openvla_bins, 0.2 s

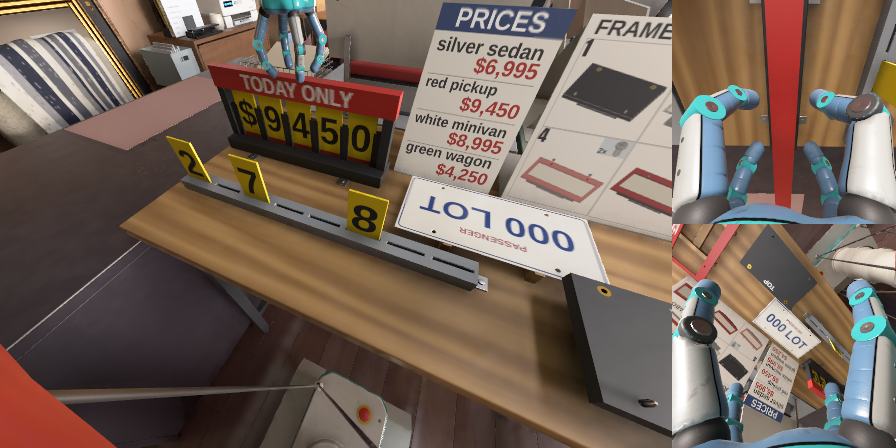R 377 -136 -112, 0 64 77, -91 -31 26, 126, tips 0 -73 123, 72 0 123, 0 72 123, -72 0 123. L -77 -284 407, -1 63 77, 37 72 -59, 62, tips 0 38 123, 37 0 123, 0 -37 123, -37 0 123. Base. Head 24 50. Camera 322, 0 -64 -77

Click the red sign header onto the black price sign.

128 128 128 128 128 128 255 128 128 128 128 128 128 128 128 128 128 128 128 125 116 101 128 128 128 132 128 128 128 128 128 128 128 128 128 128 128 128 128 128 128 128 128
